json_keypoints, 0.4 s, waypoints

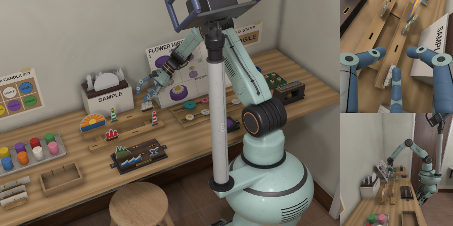R 519 250 147, -1 78 -63, 100 1 -1, 40, tips 0 -28 146, 24 14 147, -24 14 146. Base. Camera -918 740 1250, 72 -31 -62, -42 -90 -4
{"arm": {"points": [521.1, 156.6, 222.5, 489.5, 249.4, 147.2, 549.3, 250.1, 146.8], "thumb": [0.0, -28.0, 146.5], "index": [23.9, 14.2, 146.7], "middle": [-23.9, 14.1, 146.4]}, "base": [0.0, 0.0, 0.000]}

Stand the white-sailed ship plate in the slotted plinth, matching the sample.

{"arm": {"points": [546.3, 135.5, 206.0, 514.7, 233.2, 137.1, 574.7, 234.1, 136.9], "thumb": [0.0, -28.6, 146.5], "index": [23.6, 13.9, 146.7], "middle": [-23.4, 13.9, 146.4]}}
